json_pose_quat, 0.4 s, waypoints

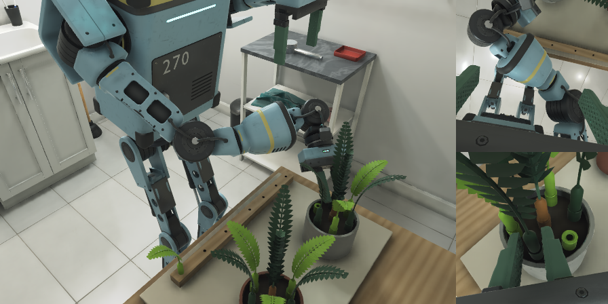R 574 -22 125, 65 -50 -57, -60 -80 0, 22. L 431 -28 454, 0 0 -100, 0 -100 0, 110. Base. Camera 770 -639 730, -51 60 -62, 76 65 0
{"right": {"position": [0.574, -0.022, 0.125], "rotation": [0.149, 0.840, -0.282, 0.438], "gripper": 0.022}, "left": {"position": [0.431, -0.028, 0.454], "rotation": [0.001, 1.000, 0.000, -0.001], "gripper": 0.110}, "base": [0.000, 0.000, 0.000]}

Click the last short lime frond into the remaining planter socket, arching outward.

{"right": {"position": [0.575, -0.022, 0.127], "rotation": [0.147, 0.844, -0.281, 0.432], "gripper": 0.027}, "left": {"position": [0.431, -0.029, 0.455]}, "base": [-0.001, 0.000, 0.000]}
